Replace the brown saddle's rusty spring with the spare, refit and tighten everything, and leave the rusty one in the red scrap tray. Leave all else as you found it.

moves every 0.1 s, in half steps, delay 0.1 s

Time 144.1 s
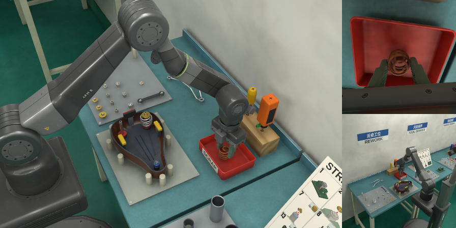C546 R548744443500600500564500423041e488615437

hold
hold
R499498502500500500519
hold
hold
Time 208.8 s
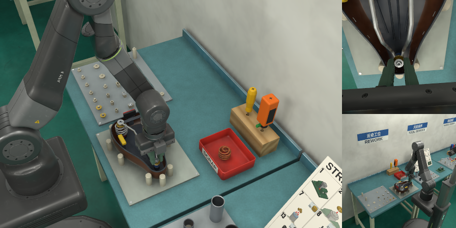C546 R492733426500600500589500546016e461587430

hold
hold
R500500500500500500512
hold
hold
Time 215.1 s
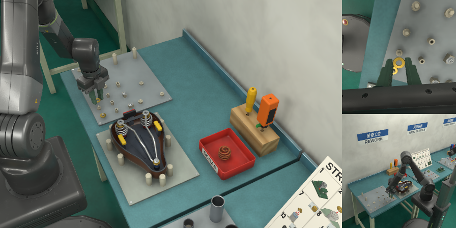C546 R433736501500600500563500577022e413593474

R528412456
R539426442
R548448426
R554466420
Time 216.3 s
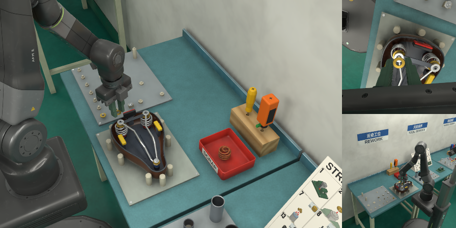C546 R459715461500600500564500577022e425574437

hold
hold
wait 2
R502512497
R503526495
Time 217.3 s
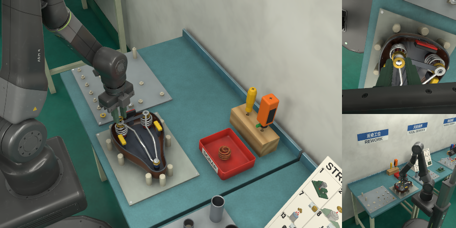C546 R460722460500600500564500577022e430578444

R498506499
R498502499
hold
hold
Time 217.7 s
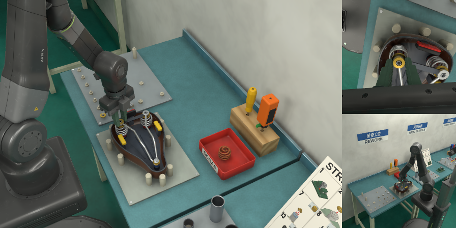C546 R460724460500600500564500577022e431579446

R501500498500500500510
R501500498500500500506
hold
R498500499
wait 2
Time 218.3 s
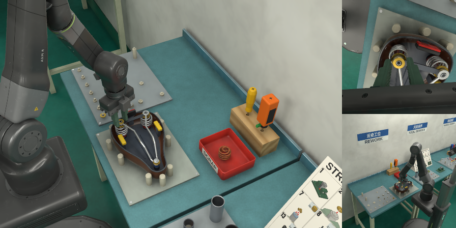C546 R460724460500600500564500577028e432579446

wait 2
R500480500
R499464506500502500500
R496466535500508500500
R494478566500512500500
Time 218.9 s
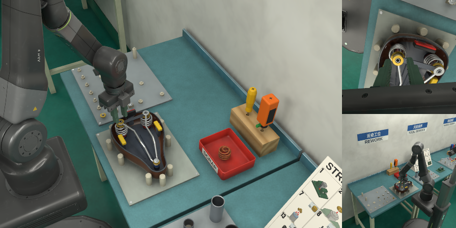C546 R460720462500600500565500576028e429577443

R492490593500516500500
R489498605500520500500
R488500611500522500500
R488500611502522501500
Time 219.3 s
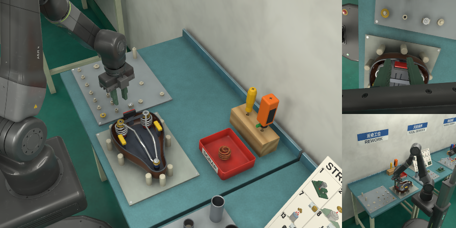C546 R458718483500600499574500567028e425579448

R491502611502522501500
R490508608502520501500
R489528601500518500500
R491550590501518498500
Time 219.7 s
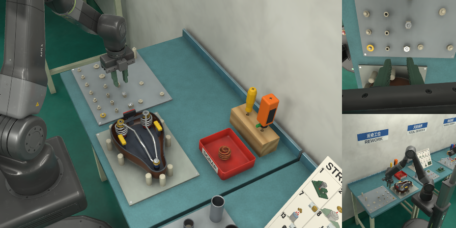C546 R456719507500600500584500554028e424585461

R494572566503514499500
R497584540502508501500
R500572516
R498548503
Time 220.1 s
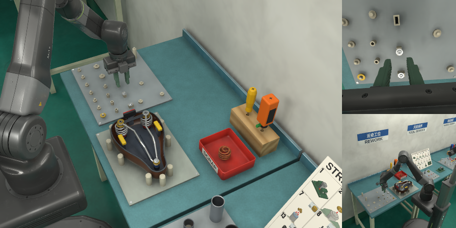C546 R455736520500600499589501546028e426598477

R498522499503500499500
hold
hold
hold
R500514496
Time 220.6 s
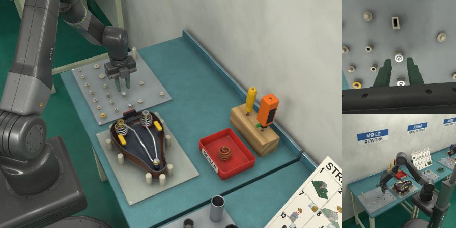C546 R455740520500600500589500546028e427602481

R500528496
R500532496
R499524497
R499514497
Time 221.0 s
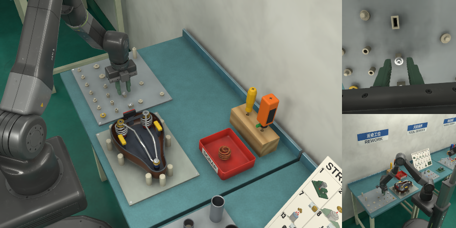C546 R455745520500600500589500546028e427606484

hold
hold
R499498497500500500481
hold
hold
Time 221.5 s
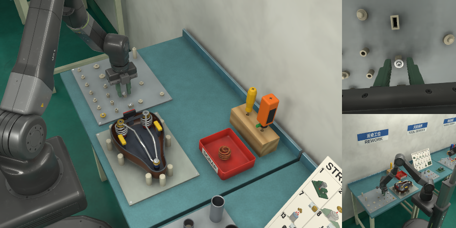C546 R455747520500600500589500546028e428607485

hold
hold
hold
hold
R499498497500500500504
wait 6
R499486497
R499472497
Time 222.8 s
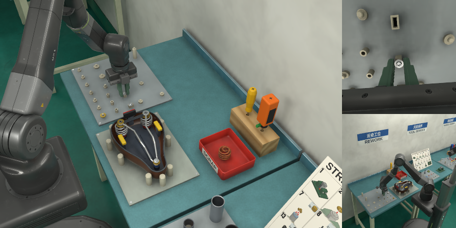C546 R455747520500600500589500546016e428607485

R499452497
R500434493
R502414480
R502406464
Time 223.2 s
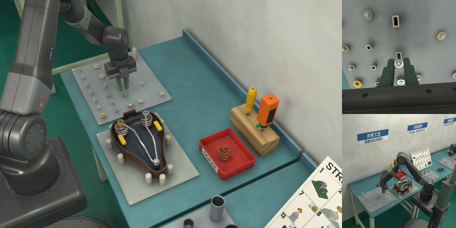C546 R455738519500600500589500546016e426600479

R504414442
R505430424
R506452411
R508470400
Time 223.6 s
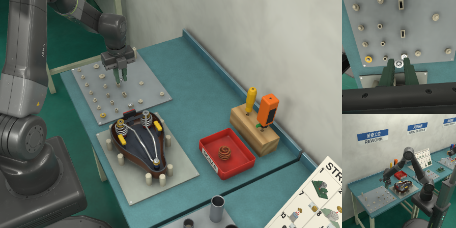C546 R456720508500600500589500546016e424587463

R508486396
R507494393
R507498393
R508500396
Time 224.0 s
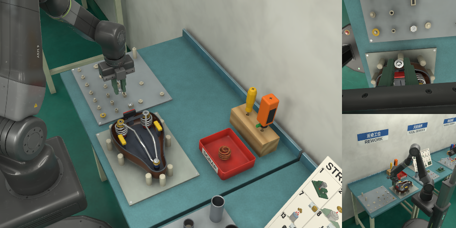C546 R458716486500600500589500546016e424579450

R509500403
R506500415
R502500441
R501502466
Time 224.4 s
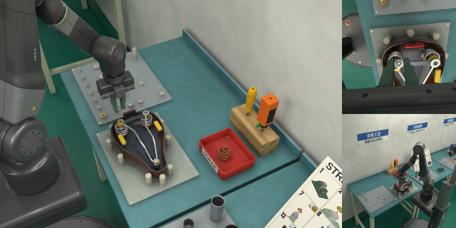C546 R460716466500600500589500546016e425575440

R502502485
R500500496
hold
hold
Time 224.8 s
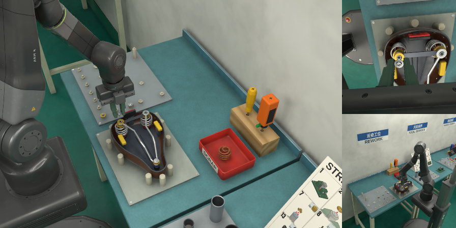C546 R460716461500600500589500546016e426575438

R502510497
R503522495
R501526494
R500524496
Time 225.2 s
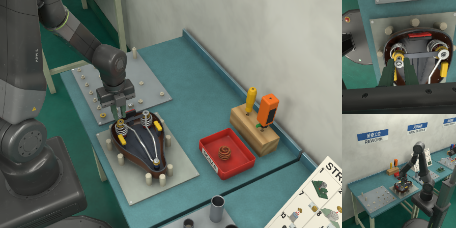C546 R460719461500600500589500546016e428576440

R499520497
R500514500
R500506500
hold
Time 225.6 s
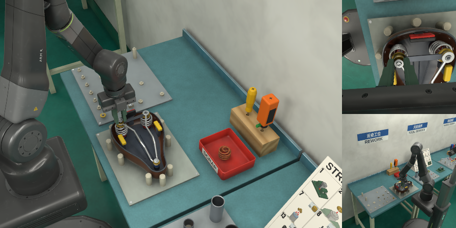C546 R460723460500600500589500546016e431578445

hold
R499500497500500500512
hold
hold
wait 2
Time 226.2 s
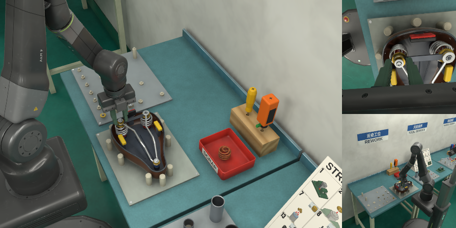C546 R460723460500600500589500546028e431578445

R500498500
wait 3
R498484499
R496468502
R484464519501508498500
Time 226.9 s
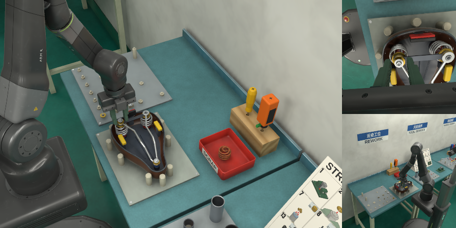C546 R460722460500600500589501546028e430578444

R468470539500516500500
R452482562500522500500
R441496577500528500500
R439512580502528501500
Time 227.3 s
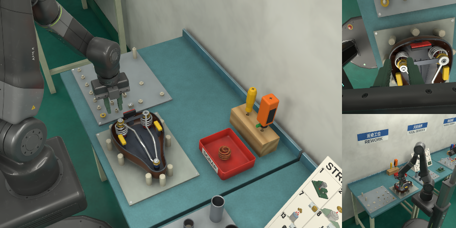C546 R454716469500600500593500537028e422575441

R441528577502528501500
R449550567502526501500
R458568556500520500500
R471582537500514500500
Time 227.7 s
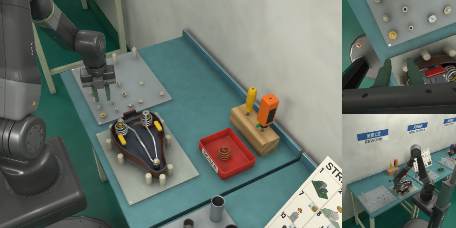C546 R442722485500600500599500517028e417580454

R485584521502508501500
R493566508
R497542501
R499518497
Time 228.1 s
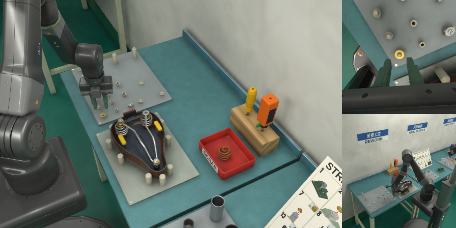C546 R437739491500600500600500510028e417592472

hold
hold
hold
R501516498
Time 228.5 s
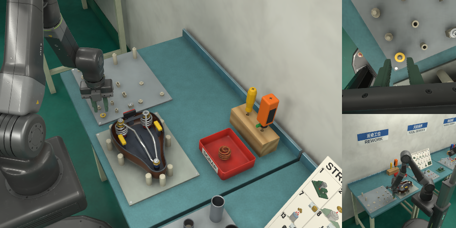C546 R437741491500600500599500510028e417594474

R502530497
R504532498
R502526497
R500514496
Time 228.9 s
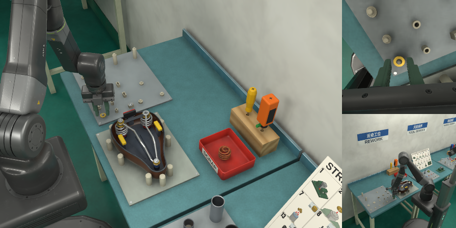C546 R438747491500600500599500510028e418598478

R499504497
hold
R500498500500500500489
hold
hold
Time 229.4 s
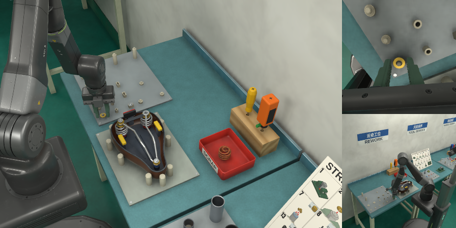C546 R438748491500600500599500510028e419599480

hold
R499500497
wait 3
R499488497
R501474498
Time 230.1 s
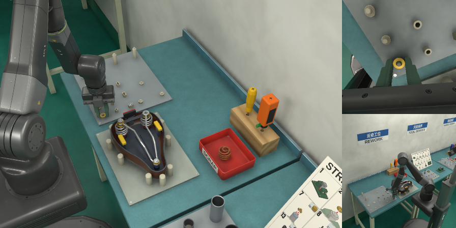C546 R438748491500600500599500510022e419599480

R502452497
R506432494
R515414490
R527408486
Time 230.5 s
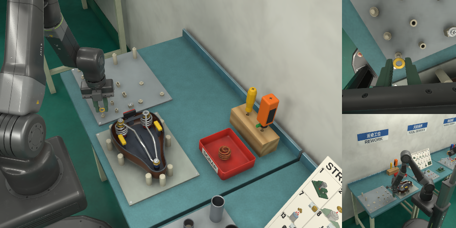C546 R438738491500600500599500510022e418591471

R544414480
R560426473
R575446468500502500500
R587462463
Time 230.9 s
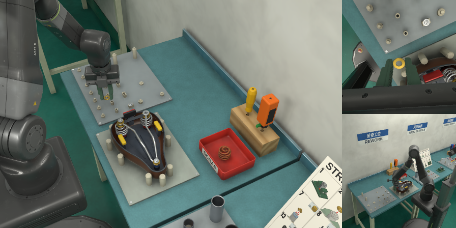C546 R447720487500600500599500510022e420580453

R593480460
R593490460
R588498461
R581500464
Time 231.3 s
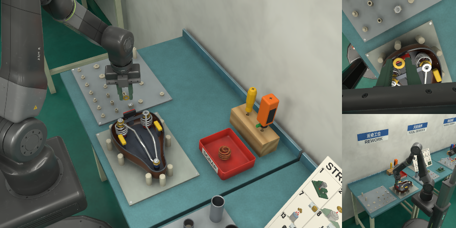C546 R467715479499600501600501509022e429578446

R561502471
R539500481
R517500491
hold
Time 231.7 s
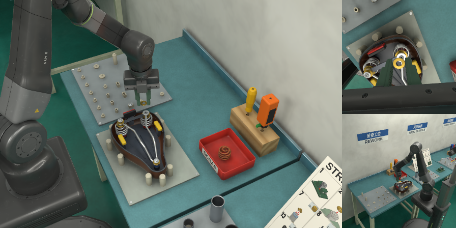C546 R480715473500600500600500509022e436580444

hold
R498498499
hold
hold
R499512495
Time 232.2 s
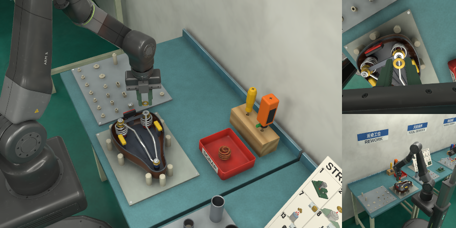C546 R481715473500600500600500509022e437580444

R500526493
R499536495
R499536495
R498528496
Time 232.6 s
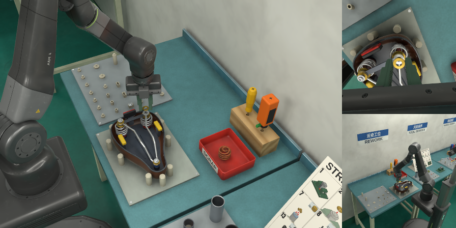C546 R481721472500600500600500509022e439582447

R499518497
hold
hold
hold
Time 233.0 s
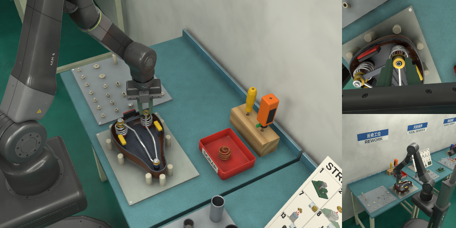C546 R481724471500600500600500509022e442584450

R499500497500500500510
R499500497500500500506
R498498499
hold
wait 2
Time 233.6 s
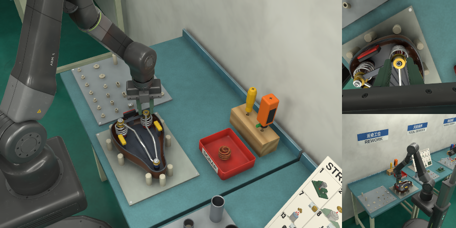C546 R481724471500600500600500509028e442584450

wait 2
R498482499
R497468501500504500500
R489468514500518500500
R480476530500532500500
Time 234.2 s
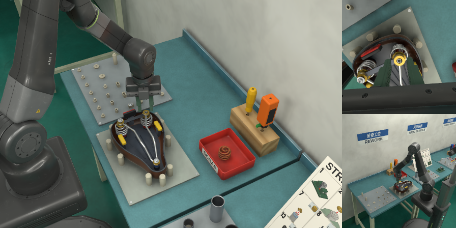C546 R481720472500600500600500506028e440583448

R473486547500548500500
R469496556500558500500
R465500559500562500500
R464502560500564500500
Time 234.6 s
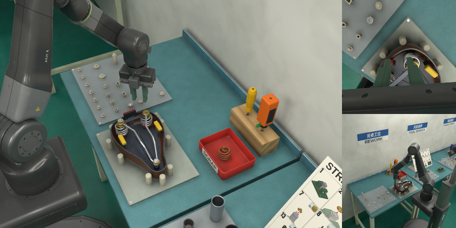C546 R475718483500600500595500470028e435582450

R464506560500564500500
R465516559502564501500
R466534557502562501500
R469552553500558500500
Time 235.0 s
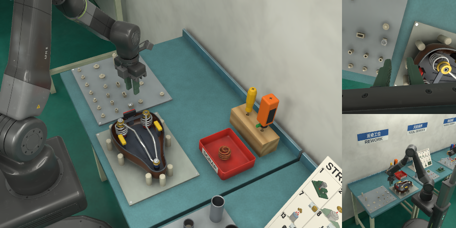C546 R467721496500600500570500429028e431585457

R476570541500544500500
R484578528503528499500
R493564512503514499500
R497542501502506501500
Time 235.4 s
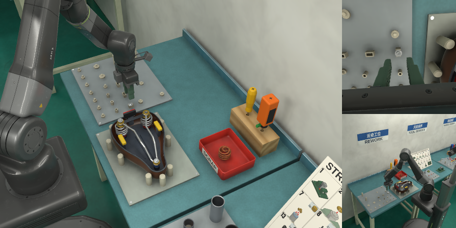C546 R463736505500600500547500412028e432595471

R499520497
hold
hold
hold
hold
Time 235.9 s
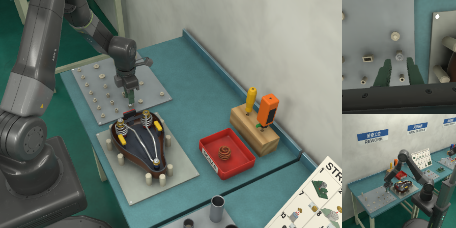C546 R463740505500600500546500411028e433599475

R499514497
R500528496
R500532496
R499526497
R499514497
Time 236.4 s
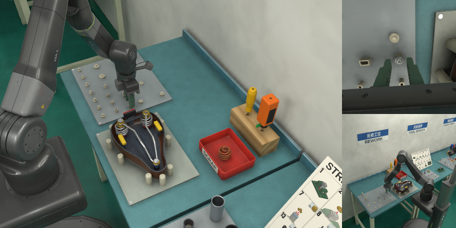C546 R463745504500600500546500411028e434602478

hold
hold
R499498497500500500481
hold
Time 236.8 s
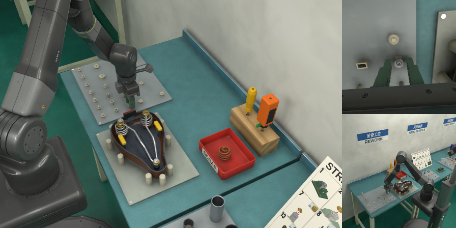C546 R463747504500600500546500411028e435604479

R500498500
hold
R499498497
hold
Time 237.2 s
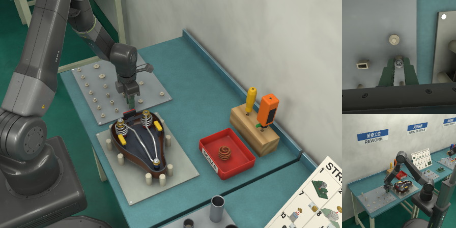C546 R463747505499600500546500411016e435604479

R499498497501500498504
hold
R499498497500500500500
hold
hold
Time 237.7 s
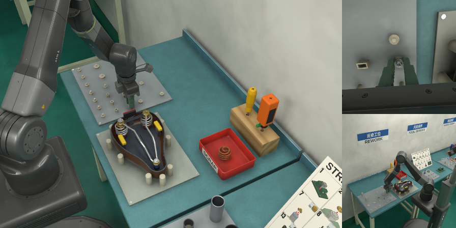C546 R463747504500600500546500411016e435604479

hold
R499486497
R499472497
R500450496
R502432492
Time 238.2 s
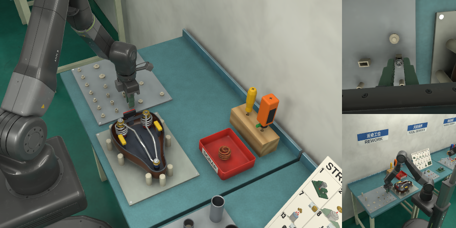C546 R463744504500600500546500411016e434602477

R508414482
R517406468
R529414447
R538432432
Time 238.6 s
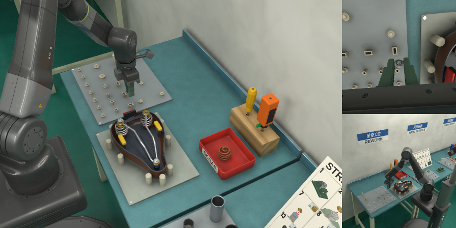C546 R465727501500600500546500411016e431590465

R545454420
R549472413
R549488413
R544496421
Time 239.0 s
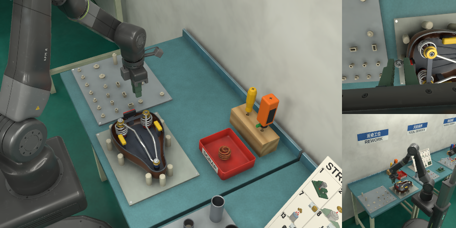C546 R474716485500600500546501411016e434582450

R532500442
R519500465
R507500483
hold
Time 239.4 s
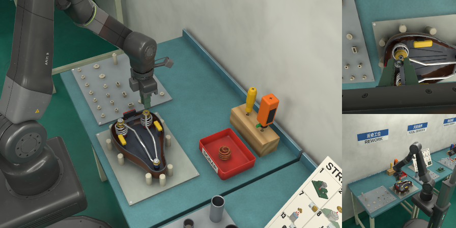C546 R482716472500600500546500411016e438580445

hold
hold
hold
R496510500
R492520498
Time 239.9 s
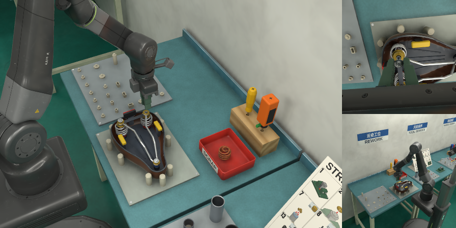C546 R482716472500600500546500411016e438580444

R492526498
R495524497
R497518498
R499514497
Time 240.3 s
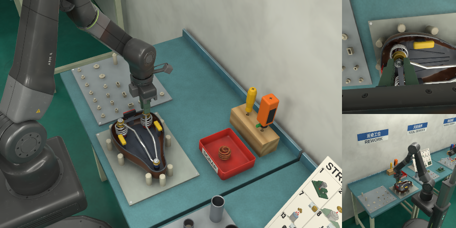C546 R481722471500600500546500411016e440583448

hold
hold
R498498499
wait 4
R497498498
hold
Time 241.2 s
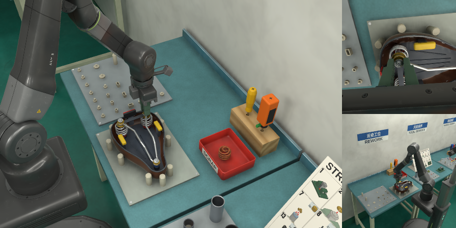C546 R481723471500600500546500411016e441584449

hold
R498498499
hold
R498498499500500500512
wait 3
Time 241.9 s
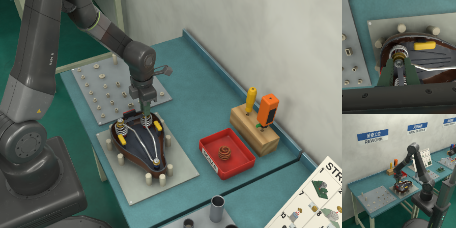C546 R481723471500600500546500411028e441584449

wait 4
R498480499
R502462497501498498500
R519448488502492497500
R542444476504482493538
